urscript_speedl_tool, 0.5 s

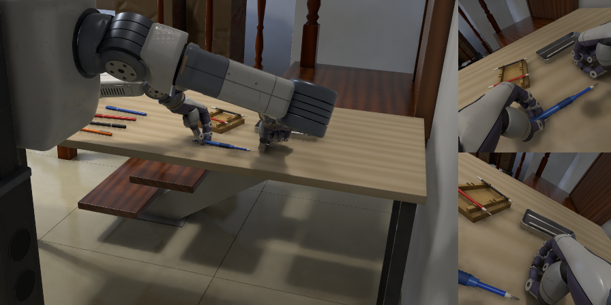R 123 606 1455, -12 98 17, 42 -10 90, 0, tips 19 36 106, 19 56 108, 6 43 66, -10 40 59, -21 40 53. L -50 588 1464, 28 95 -12, -45 2 -89, 6, tips 17 -36 124, 24 -57 125, 6 -56 123, -10 -43 56, -22 -42 51. Base. Camera 603, 1 39 92, 100 -4 0

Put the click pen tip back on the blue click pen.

speedl(in_tool([-0.013, -0.063, -0.018, 0.04, 0.03, -0.18]), a=5) # right
rq_move(255) # right
set_thumb([0.000, 0.000, 0.000]) # right
set_index([0.000, 0.000, 0.000]) # right
set_middle([0.000, 0.002, -0.004]) # right
set_ring([-0.002, 0.003, -0.003]) # right
set_little([0.000, 0.001, -0.002]) # right
speedl(in_tool([0.000, 0.000, 0.000, 0.00, 0.00, 0.00]), a=5) # left
rq_move(255) # left
set_thumb([0.000, 0.000, 0.000]) # left
set_index([0.000, 0.000, 0.000]) # left
set_middle([0.000, 0.000, 0.000]) # left
set_ring([0.000, 0.000, 0.000]) # left
set_little([0.000, 0.000, 0.000]) # left
set_base([0.000, 0.000, 0.000])
